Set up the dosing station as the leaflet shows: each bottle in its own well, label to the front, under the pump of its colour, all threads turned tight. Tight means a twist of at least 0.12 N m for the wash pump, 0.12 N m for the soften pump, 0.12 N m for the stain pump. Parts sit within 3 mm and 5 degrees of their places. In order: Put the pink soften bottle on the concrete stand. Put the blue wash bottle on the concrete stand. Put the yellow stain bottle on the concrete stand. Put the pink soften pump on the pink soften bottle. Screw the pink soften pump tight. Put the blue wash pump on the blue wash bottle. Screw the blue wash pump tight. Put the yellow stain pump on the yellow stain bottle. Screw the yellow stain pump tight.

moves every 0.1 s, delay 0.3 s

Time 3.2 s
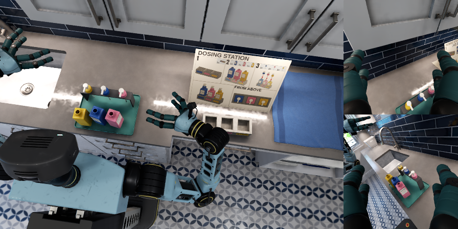C571 R495699327424524561565540565112t519434631i519566631m481566631r481434631e531754257 L387675375560524576579499438112t519566631i519434631m481434631r481566631e316727317

R500473499e502474501 L499472499e500473501
R500475499e500476500 L499475498e500476500
R500476499e499476500 L499475498e500476500
R499475498e499475500 L500475498e500476500
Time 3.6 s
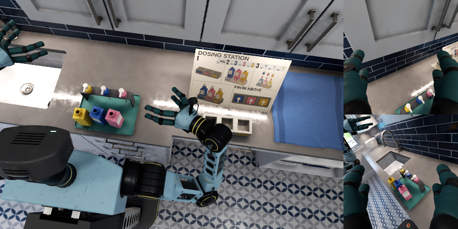C571 R495689327424524561565539565112t519434631i519566631m481566631r481434631e533744257 L387665375560524576579499438112t519566631i519434631m481434631r481566631e315717318

R500474498e500475500 L500474499e500475500
R500475498e500475500 L500475499e500475500
R500476499e499476500 L500476499e500477499
R500481499e495479497 L500481498e501482497
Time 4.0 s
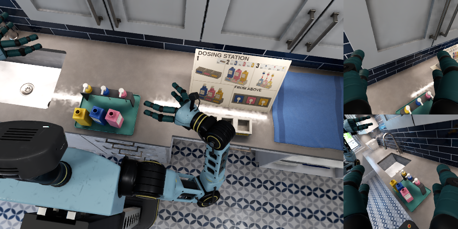C571 R495680327424524561565539565112t519434631i519566631m481566631r481434631e533735257 L387656374560524576579499438112t519566631i519434631m481434631r481566631e315708318

R499488499e495486497 L500488498e501489497
hold
hold
hold
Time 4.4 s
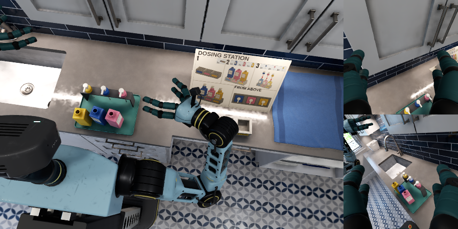C571 R495672327424524561565539565112t519434631i519566631m481566631r481434631e532727257 L387648375560524576579499438112t519566631i519434631m481434631r481566631e316700318

hold
hold
R493514505499497496500t500502500i500498500m500498500r500502500
R485531512499494491500t500512500i500488500m500488500r500512500
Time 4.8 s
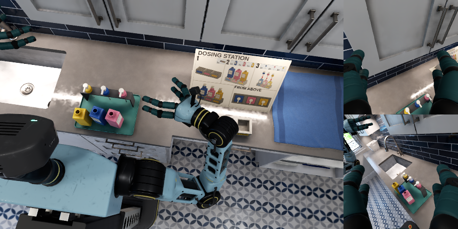C571 R495672327424524561565539565112t519434631i519566631m481566631r481434631e531725256 L387648375560524576579499438112t519566631i519434631m481434631r481566631e316699317

R475549519498490487500
R469559521498488484500t500511500i500489500m500489500r500511500
R464564520499487482500t500511499i500490499m500490499r500510499
R461566516500486482500t500511500i500489500m500489500r500511500
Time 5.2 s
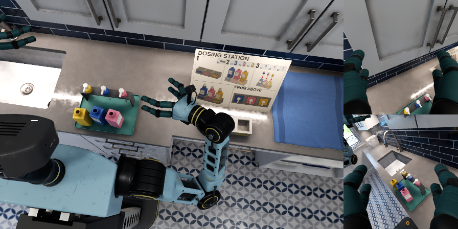C571 R492679330423529557564536568102t519442632i519559632m481559632r481441632e531726256 L387647374560524576579499438112t519566631i519434631m481434631r481566631e316699317

R457566512501486482500t500502500i500494500m500494500r500506500
R455565508501487482500t500507500i500489500m500489500r500511500
R453564505502487482500t500503500i500496500m500496500r500504500
R453564503503487483500t500509500i500488500m500488500r500512500
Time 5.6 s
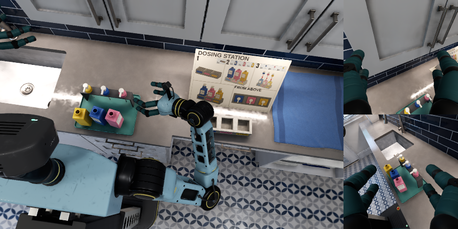C571 R478704338423547542557523579075t519455631i519546631m481546631r481454631e531725255 L387648375560524576579499438112t519566631i519434631m481434631r481566631e316698317

R452564501503487484500t500518498i500474496m500474496r500526496
R452563499503487484500t500499500i500502500m500502500r500498500e487513523
R452562499503487485500i500509500m500509500r500491500e479518523
R455559499503488487500e474519521
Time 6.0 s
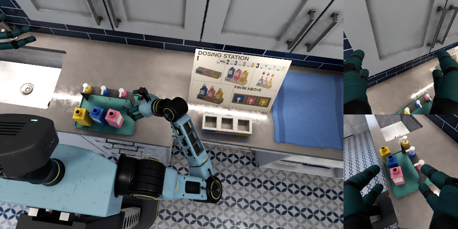C571 R461728340428561532547510588051t519465631i519532631m481532631r481468631e532725260 L387647374560524576579499438112t519566631i519434631m481434631r481566631e316698317

R463552499502491491500
R474542499501495494500
R486526499
R494512499 L501499498
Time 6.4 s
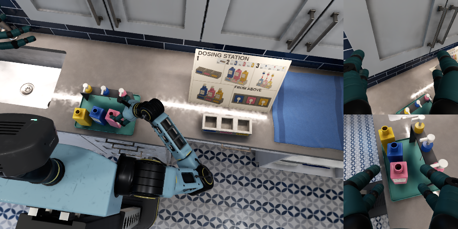C571 R445749340434571523535501594065t519459631i519540631m481540631r481460631e524731267 L387648375560524576579499438112t519566631i519434631m481434631r481566631e316698317

hold
hold
hold
hold
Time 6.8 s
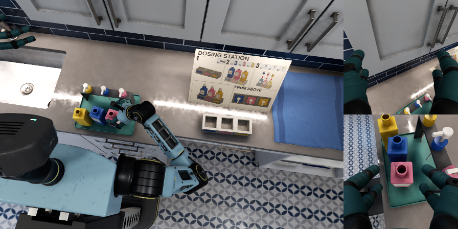C571 R442756340436573522533500594066t519459631i519541631m481541631r481459631e522733268 L387648375560524576579499438112t519566631i519434631m481434631r481566631e316698317

hold
R501499498
hold
hold
R501499499
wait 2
R496502500498499493500
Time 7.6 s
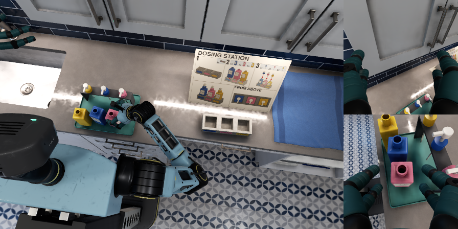C571 R442756340436573523533500594066t519459631i519541631m481541631r481459631e522733268 L387647375560524576579499438112t519566631i519434631m481434631r481566631e316699317

R491505502496499486500
R489511504495499481500
R489517506495500482500
R490525505496500488500e481506518
R491529503e485506506
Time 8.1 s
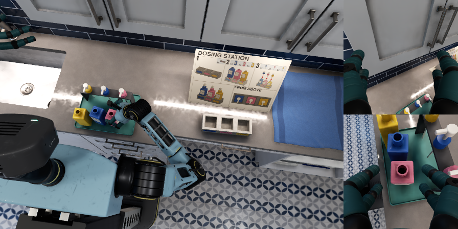C571 R440758341445582519532500595066t519459631i519541631m481541631r481459631e518734275 L387647374560524576579499438112t519566631i519434631m481434631r481566631e316699317

R493528501
R496523500
R498514499
hold
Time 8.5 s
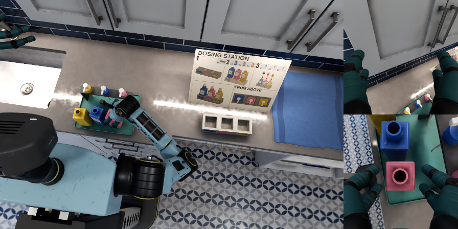C571 R437766343454588516532500595066t519459631i519541631m481541631r481459631e513735280 L387648375560524576579499438112t519566631i519434631m481434631r481566631e316699317

hold
hold
hold
R501500499t500506500i500494500m500494500r500506500
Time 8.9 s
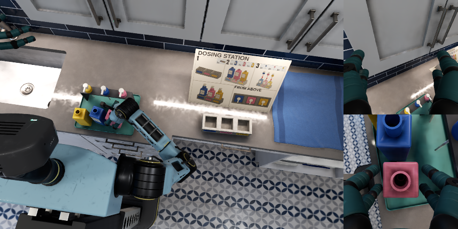C571 R436771343454588516532500595066t519459631i519541631m481541631r481459631e512736279 L387647375560524576579499438112t519566631i519434631m481434631r481566631e316699317

Rt500512500i500488500m500488500r500512500
Rt500512500i500488500m500488500r500512500
Rt500512500i500488500m500488500r500512500
Rt500503499i500495499m500495499r500505499
Rt500511497i500482496m500483496r500516496
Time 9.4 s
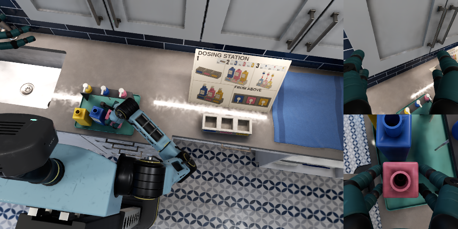C571 R436771343454587516532500595052t519466631i519534631m481534631r481466631e512736279 L387647375560524576579499438112t519566631i519434631m481434631r481566631e316699317

Rt500518494i500471491m500471491r500527491
Rt500520494i500468490m500469490r500530490
R501497498m500469490
R502486498
R505473499t500519495
R516461501500502500500e508494506
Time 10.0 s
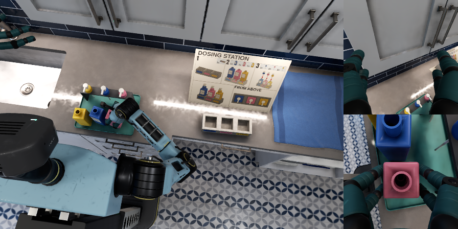C571 R436771343454588516532500595048t519469630i519533631m481533631r481469631e512736279 L387648375560524576579499438112t519566631i519434631m481434631r481566631e316699317

R530455502500504500500e515492503
R545454503500506500500e524488499
R555456503501507500500e530485495
R562460504501509499500e533482490
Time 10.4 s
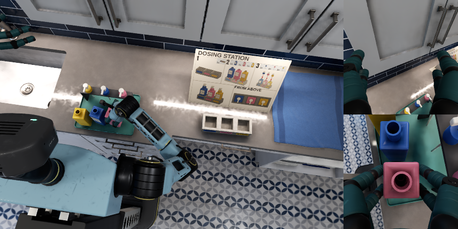C571 R439761343454587517534500594048t519469630i519533631m481533631r481469631e515734280 L387647375560524576579499438112t519566631i519434631m481434631r481566631e316699317

R566465503500511499500e533480485
R569472503500513499500e533478479
R571478502500514500500e531478472
R573485501500516500500e527479467
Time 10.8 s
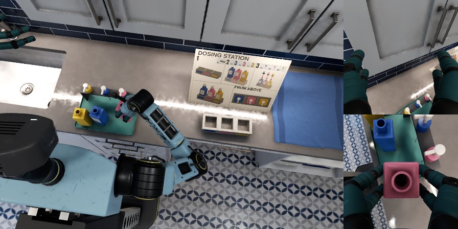C571 R458746345456587522542499591048t519469630i519533631m481533631r481469631e526728277 L387647375560524576578499438112t519566631i519434631m481434631r481566631e316699317

R574491500499518500500e521482463
R575496498499521499500e513486462
R575499496500522499500e506490462
R575502494500524499500e500495464
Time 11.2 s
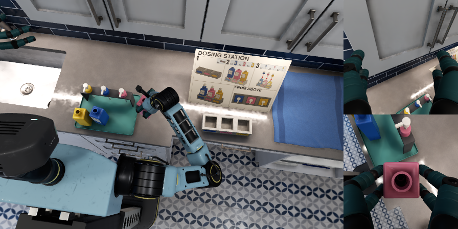C571 R483739346460587529558499582048t519469630i519533631m481533631r481469631e536721265 L387647375560524576578499438112t519566631i519434631m481434631r481566631e316699317

R575505492500525499500e495499468
R575507491499526499500e492502473
R574508490499527499500e492503478
R574509489499527499500e492503483
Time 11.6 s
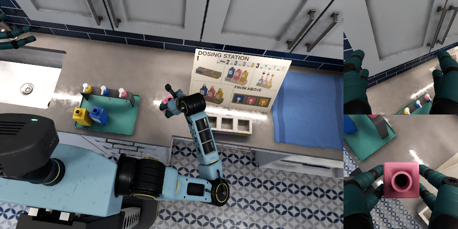C571 R509739345469587538577500564048t519469630i519533631m481533631r481469631e536719252 L387647374560524576578499438112t519566631i519434631m481434631r481566631e316699317

R574510488499528499500e493503487
R573511488499528499500e494502491
R572513488499528499500e496502495
R569516488500527499500
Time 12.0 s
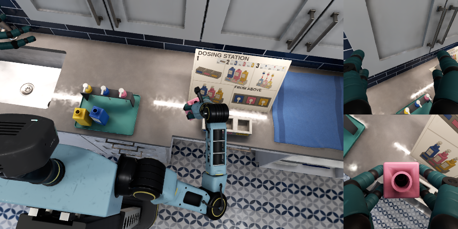C571 R531741342480587545592501540048t519469630i519533631m481533631r481469631e534720247 L387647374560524576578499438112t519566631i519434631m481434631r481566631e316699317

R564520488500525499500
R550523490500520499500
R534525493499514499500
R517518496499508498500
